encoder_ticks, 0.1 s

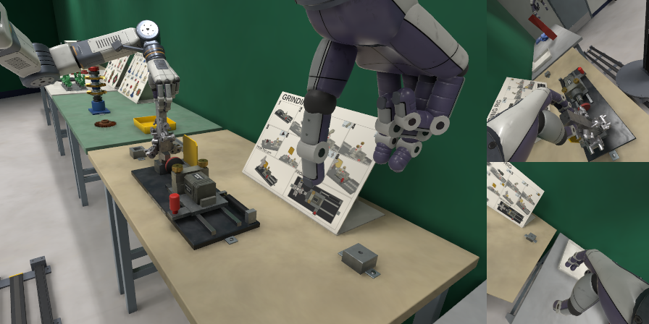R joints -17 117 18 120 91 -45 36, 501 -327 366, 0 0 -100, 98 17 0, 71, tips 15 4 124, 23 90 126, 6 90 125, -10 41 66, -22 39 59. L joints 6 65 11 90 101 -97 -72, 426 473 228, 0 -1 -100, -26 97 -1, 19, tips 16 -30 124, 23 -64 125, 7 -64 125, -10 -42 56, -22 -42 51. Torso joints 779. Base. Camera 328 -535 466, 32 87 -38, 94 -33 4
1860,3376,2248,3411,3080,1539,2459,71,15,4,124,23,90,126,6,90,125,-10,41,66,-22,39,59,2118,2786,2176,3073,3196,947,1226,19,16,-30,124,23,-64,125,7,-64,125,-10,-42,56,-22,-42,51,779,0,0,2048

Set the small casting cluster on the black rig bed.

1862,3373,2246,3411,3079,1538,2458,71,15,4,124,23,89,126,6,89,125,-10,41,65,-21,39,59,2111,2783,2179,3074,3194,949,1223,4,18,-51,117,22,-53,122,6,-53,120,-10,-42,57,-21,-41,52,780,0,0,2048
